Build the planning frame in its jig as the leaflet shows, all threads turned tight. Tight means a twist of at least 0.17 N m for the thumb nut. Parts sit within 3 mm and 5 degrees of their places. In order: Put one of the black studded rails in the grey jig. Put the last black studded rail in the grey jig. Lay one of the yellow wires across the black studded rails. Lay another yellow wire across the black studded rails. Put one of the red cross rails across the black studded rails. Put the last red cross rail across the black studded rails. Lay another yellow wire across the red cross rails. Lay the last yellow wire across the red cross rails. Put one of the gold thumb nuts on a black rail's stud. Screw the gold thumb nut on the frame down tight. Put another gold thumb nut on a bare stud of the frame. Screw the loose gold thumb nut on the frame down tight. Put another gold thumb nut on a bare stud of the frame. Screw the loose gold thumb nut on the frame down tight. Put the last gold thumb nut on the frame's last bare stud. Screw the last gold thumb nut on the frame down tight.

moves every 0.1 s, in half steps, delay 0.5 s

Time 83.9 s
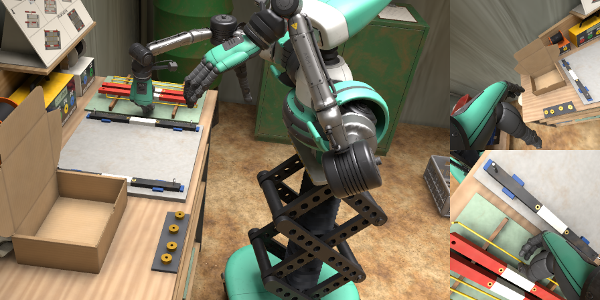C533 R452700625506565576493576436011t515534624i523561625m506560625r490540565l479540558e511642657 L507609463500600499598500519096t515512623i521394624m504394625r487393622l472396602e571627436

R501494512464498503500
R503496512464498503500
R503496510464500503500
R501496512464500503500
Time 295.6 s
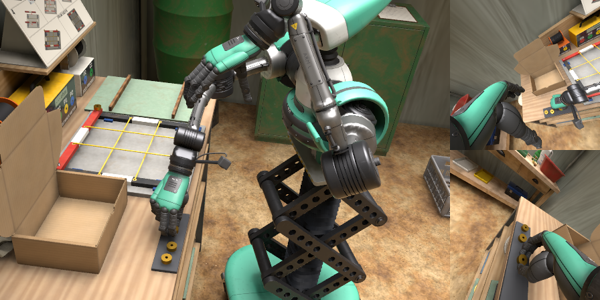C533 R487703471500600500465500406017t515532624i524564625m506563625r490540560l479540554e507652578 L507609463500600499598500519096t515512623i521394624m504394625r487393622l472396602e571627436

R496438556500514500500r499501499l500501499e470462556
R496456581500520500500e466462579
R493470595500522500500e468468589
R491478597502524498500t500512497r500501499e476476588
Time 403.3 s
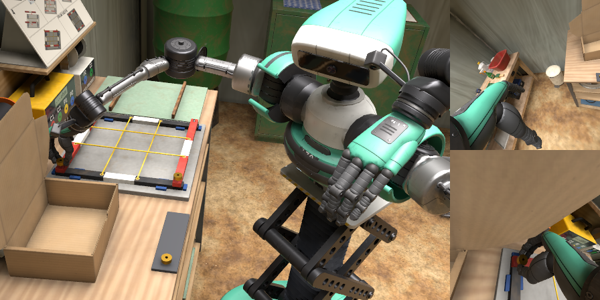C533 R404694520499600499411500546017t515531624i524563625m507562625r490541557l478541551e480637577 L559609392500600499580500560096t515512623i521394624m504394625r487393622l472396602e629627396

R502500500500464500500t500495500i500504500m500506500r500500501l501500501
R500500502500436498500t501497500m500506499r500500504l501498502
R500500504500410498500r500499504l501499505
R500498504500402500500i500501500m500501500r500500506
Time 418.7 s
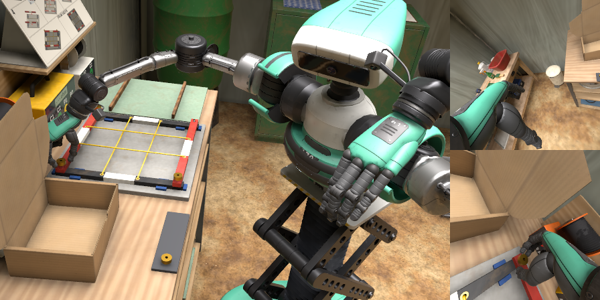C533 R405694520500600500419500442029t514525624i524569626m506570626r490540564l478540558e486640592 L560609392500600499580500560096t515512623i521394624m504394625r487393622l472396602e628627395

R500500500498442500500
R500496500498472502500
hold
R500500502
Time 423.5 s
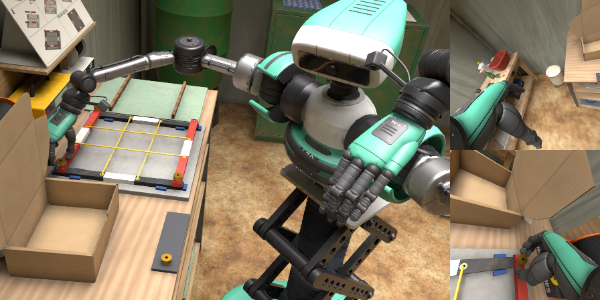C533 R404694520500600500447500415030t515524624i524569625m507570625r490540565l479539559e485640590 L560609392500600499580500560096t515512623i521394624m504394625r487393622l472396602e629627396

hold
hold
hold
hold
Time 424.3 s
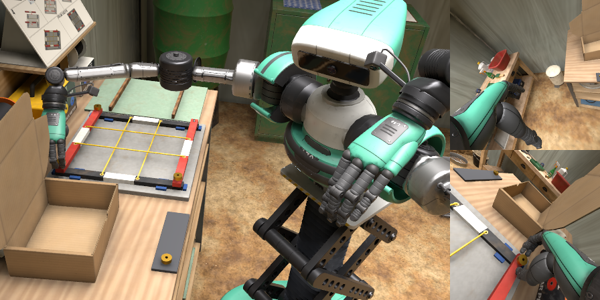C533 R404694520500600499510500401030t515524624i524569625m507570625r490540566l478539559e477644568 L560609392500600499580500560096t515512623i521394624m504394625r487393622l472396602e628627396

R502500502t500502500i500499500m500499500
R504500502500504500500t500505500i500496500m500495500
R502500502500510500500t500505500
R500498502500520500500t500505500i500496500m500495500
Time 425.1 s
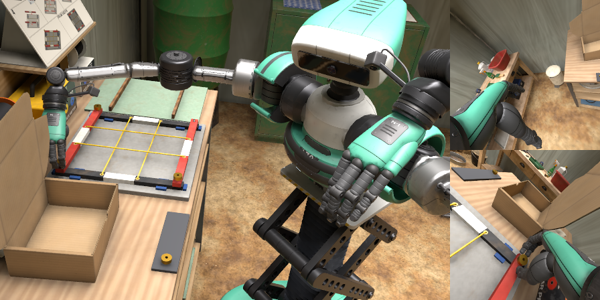C533 R404694520499600500508500400025t515527624i524567625m507567625r490540566l478539559e478644569 L559609392500600499580500560096t515512623i521394624m504394625r487393622l472396602e628627396

R502498500498584500500t504528488i498484494m500486494r500500497l501500497
R502498498498582500500i497483494m500485494r500500497l501500498e514482525
R502498498500582500500t503525489m499486494l500500498
R500498498500586500500t503523490i497486495m499487495r500500497l500500498
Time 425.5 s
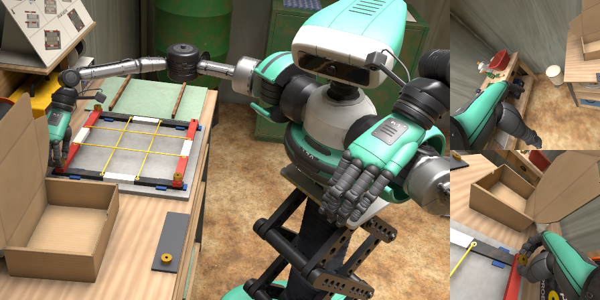C533 R404694520500600501468501405018t515532624i524565625m506564625r490540565l479539559e481643582 L560609392500600499580500560096t515512623i521394624m504394625r487393622l472396602e628627395

R500498500500594500500t503521492i498487496m500489496l500500498
R500498500500602500500t502518493i498488496m501491496r500501497l500501498
R498498498500608500500t502517494i498489497l500501498e469488432
R498498498500604500500t501516495m500492497
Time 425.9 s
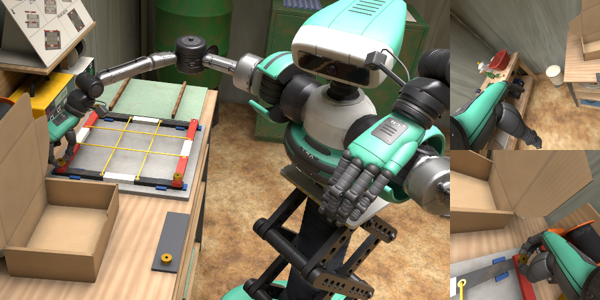C533 R405695520499600500419499441015t515534623i524564625m506563625r490540561l479539555e486640592 L559609392500600499580500560096t515512623i521394624m504394625r487393622l472396602e628627396

R500498498502566500500t501516495i498490497r499501498l500501499
R500498500502526500500t502516495i498491498m500493498
Rt503515495i498492497r499501499l500501499
R502498502t503509497i499495498m500496498r500502499
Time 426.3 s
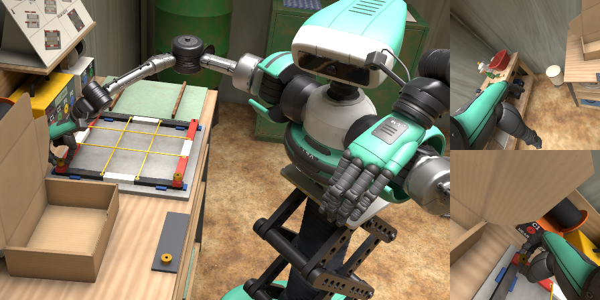C533 R405695520500600499400500508015t515533623i524564625m506563625r490541558l479540553e484639588 L559609392500600499580500560096t515512623i521394624m504394625r487393622l472396602e628627396

Rt502507498i499496499m500497499r500501499
R500498500500498500500t500502500i500498500m500499500r500499500
R500498500500496500500t499500500i500499500m500501500l500500501
R502498500500494500500t499499500i500501500
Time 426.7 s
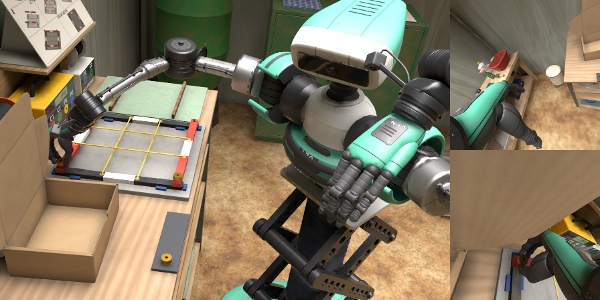C533 R404694520499600499412499547016t514532624i524564625m506563625r490542556l478541551e480637577 L559609392500600499580500560096t515512623i521394624m504394625r487393622l472396602e628627395

R502500500500490500500t499499500i500502500m500502500
R500500500500478500500t499498500i500502500m500502500
R500500502500464500500t500495500i499504500m500505500r500500502l500499501
R502500502500436498500m500505500r500499504l501498503e520498549
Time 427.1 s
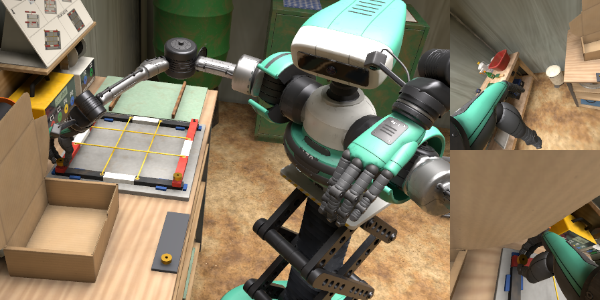C533 R404694520499600500411499546018t515531624i524565626m506564625r490542556l478541551e480637577 L559609392500600499580500560096t515512623i521394624m504394625r487393622l472396602e628627395

R502500504500410498500t501496500i500502500m500503500r500499507l500500504
R500498504500402500500l501499503
R500500502498406500500m500499500r500500504
R498500502498410500500r500500502l500500502
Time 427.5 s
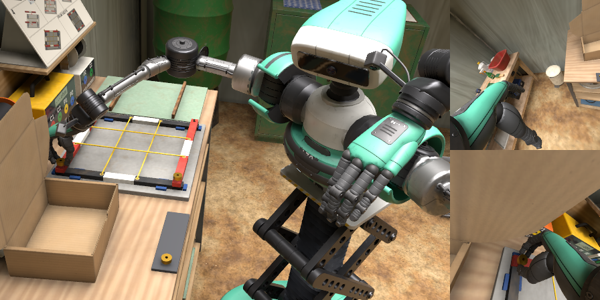C533 R404694520499600500406499534022t514529624i524567626m506566625r490541556l478541552e480638579 L559609392500600499580500560096t515512623i521394624m504394625r487393622l472396602e628627395

R498498502498414500500r500500502l500500503
R498498502498416500500r500500502l500500502
R498498500498414500500
R498498500498412500500l501500501
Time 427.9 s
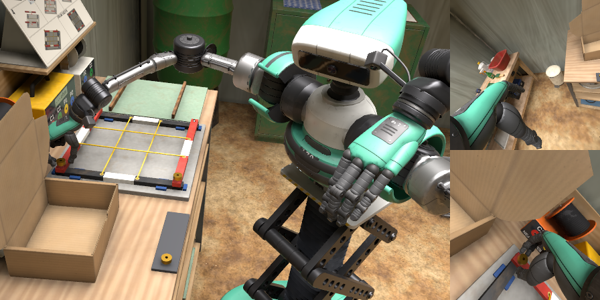C533 R405694520500600501404500471030t515525624i524570626m506570625r490540563l478540556e485639590 L560609392500600499580500560096t515512623i521394624m504394625r487393622l472396602e629627396

R498500500498416500500e471506434
R500500500500420500500
R500496498500428502500l500499501
R502500498500456502500
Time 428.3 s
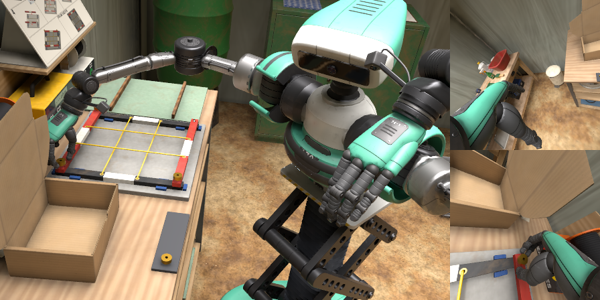C533 R404694520500600500441500419030t515525624i524570626m506569625r490540566l478540558e486641591 L560609392500600499580500560096t515512623i521394624m504394625r487393622l472396602e629627396

R500500500500484500500
hold
hold
R500500502502504500500t500502500i500496500m500497500
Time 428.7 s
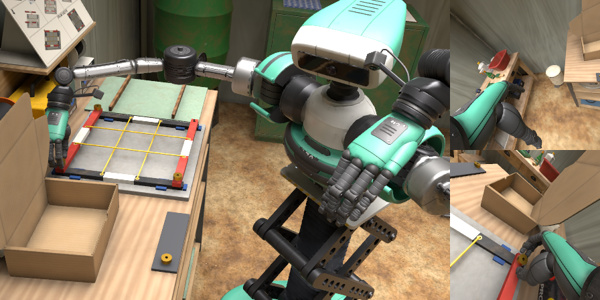C533 R404694520500600500498500400030t515525624i524570626m506569625r490540566l479540559e480643577 L559609392500600499580500560096t515512623i521394624m504394625r487393622l472396602e628627395

R500500500500506500500t500504500i500494500m500495500
R500500500500510500500i500494500m500495500
R500500502500520500500t500504500i500495500m500495500
R500500502502548502500t500503500
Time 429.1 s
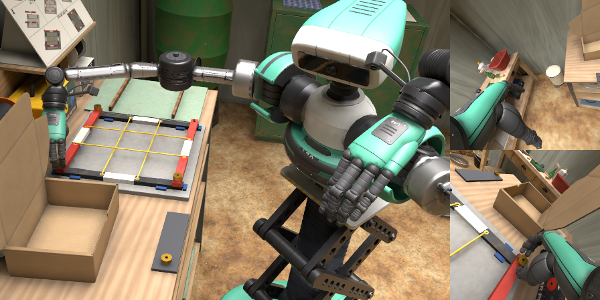C533 R404694520500600499511499401030t515525624i524570626m506569625r490540566l478539560e477644568 L560609392500600499580500560096t515512623i521394624m504394625r487393622l472396602e628627395

R502500502500574502500t500504499i499496499m500497499
R502498502498586500500t502515496i498491497m499492496r500501498l501501498e534482584
R502498502498586500500t503523491i498487495m499487493r500500497
R502498500498582500500t502519493i498489496m499488494r500500497l501500497
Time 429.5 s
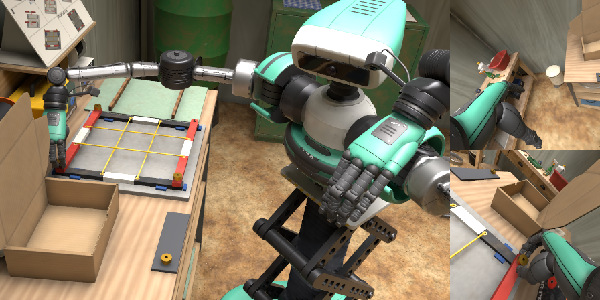C533 R404694520500600499505499400021t515528624i524564626m506565626r490540566l478539560e478644570 L559609392500600499580500560096t515512623i521394624m504394625r487393622l472396602e628627395

R502498500500582502500t502516494i498491496m500489495r500500497l501500497
R502498500500584500500t502515495i498491497r500500497
R502496500500586500500r500500497l500500498
R502498500500594500500t502516495m499488495r500500497l500500498
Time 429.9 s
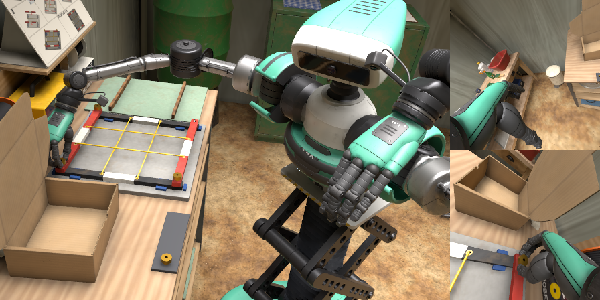C533 R404695520500600500453500412016t515531624i524562625m506564626r490540565l479539559e483641586 L560609392500600499580500560096t515512623i521394624m504394625r487393622l472396602e628627395

R502498500502602502500i498490497l500500498e477484454
R502496500502608502500r500501497l500501498
R502496500502604500500
R502496500502566500500t501514495l500501498
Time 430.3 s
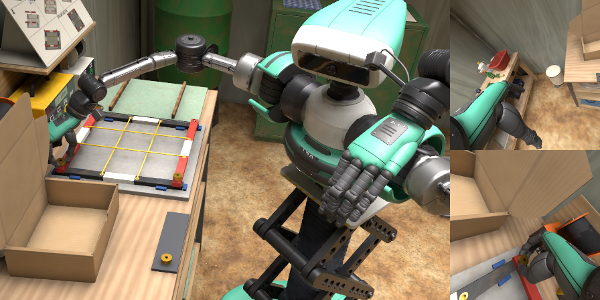C533 R404695520500600499411500455016t515532623i524562625m506564625r490540561l479539555e486639592 L559609392500600499580500560096t515512623i521394624m504394625r487393622l472396602e629627396

R502496502502526500500
R502496504t500511497i499492498m500491497r500501499l500501499
Rt500514495i499492497m500491496l500501499
R502498502500500500500
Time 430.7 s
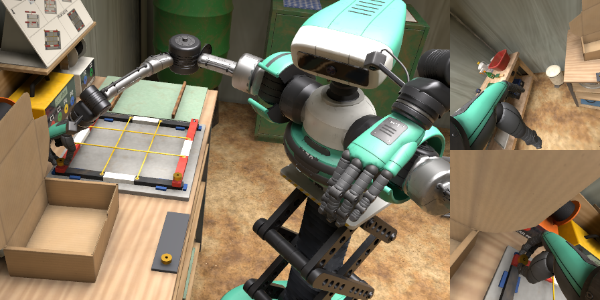C533 R404695520500600499404500528015t516533623i524562625m505564625r490540558l479540553e482637583 L559609392500600499580500560096t515512623i521394624m504394625r487393622l472396602e628627395

Rr499501499
hold
Rr500501499
Rt499512497i498493498m500492497r500501500
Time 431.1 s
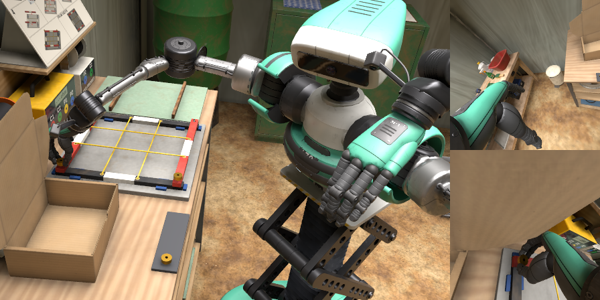C533 R404695520499600499412500547016t516531624i524561625m506563625r490541557l478541551e479637576 L559609392500600499580500560096t515512623i521394624m504394625r487393622l472396602e628627395

R502498502500498500500t500505499i499497499m500497499
R502498502502496500500t500499500i500501500m500501500r500499500
R502498502502494500500m500501500r500499500
R502496502502490500500t500498500i500501500m500502500
R502498502500482500500t500498500i500502500m500502500
R502498500500468500500t500496500i500503500m500503500
R500500502500442500500t500498500i500503500
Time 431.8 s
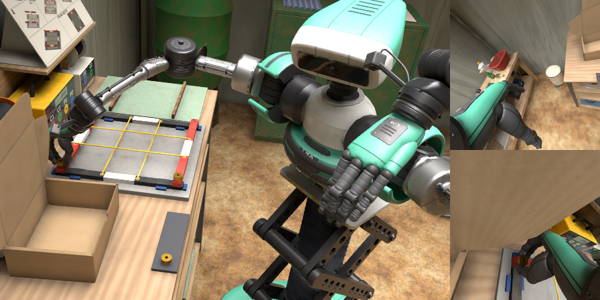C533 R404695520499600499411500546017t516531624i524562625m506564625r490543556l478542551e480637577 L559609392500600499580500560096t515512623i521394624m504394625r487393622l472396602e628627395

R500500502500414498500
R500498502500402500500t500499500i500503500m500501500r500499504l500499503
R500498502498404500500r500499503
R500498502498410500500t499498501r500499507l501498506e512502523
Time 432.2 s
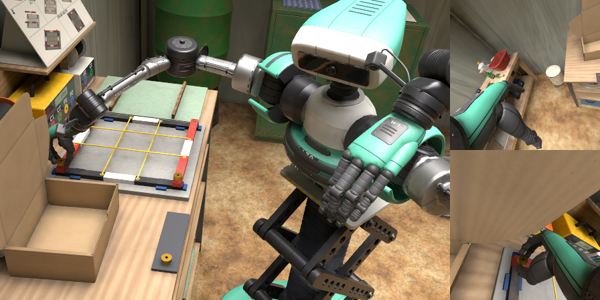C533 R405694520499600500407500536022t516529624i524565625m506566625r490542556l478542551e480637579 L559609392500600499580500560096t515512623i521394624m504394625r487393622l472396602e628627395

R498498502498414500500i499501500l500499504
R498498500498414500500l500500503
R498500500498416500500r500500502l500500502
R498498500498416500500r500500502
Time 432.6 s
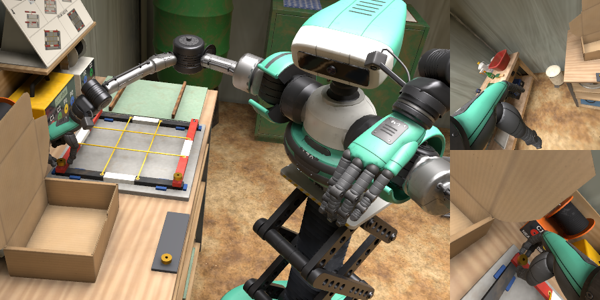C533 R405694520500600501403500474027t516526624i524568625m506569625r490541558l478541552e485639589 L560609392500600499580500560096t515512623i521394624m504394625r487393622l472396602e628627395

R498498502498416500500r500500502
R500500500500420500500l501500501
R500500500500424500500
R500498498500446500500
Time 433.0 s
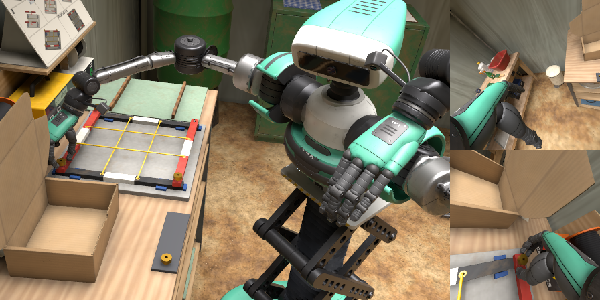C533 R405694520500600500438500421029t515525625i523570625m506569625r490541564l478540557e486640591 L560609392500600499580500560096t515512623i521394624m504394625r487393622l472396602e628627395

Rl500499501
hold
R500498504500500502500
R500500502
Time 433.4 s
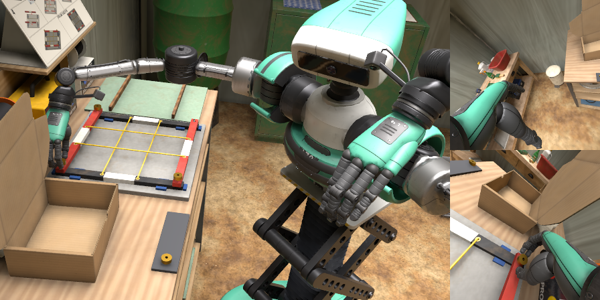C533 R404694520500600500494500400030t515525625i523570625m506569625r490540566l479540559e480643579 L559609392500600499580500560096t515512623i521394624m504394625r487393622l472396602e628627395

hold
Rt500502500i500499500m501499500
R500500500500502500500t500506500i500495500m501495500
R500498500500504500500m500495500
